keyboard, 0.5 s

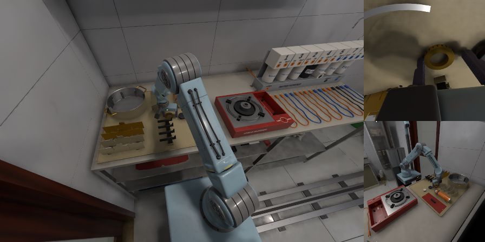R -108 629 569, 1 100 0, 100 -1 -6, 69. Base. Head -12 51. Camera 648, 0 77 64, 100 0 0

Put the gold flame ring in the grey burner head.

> x27
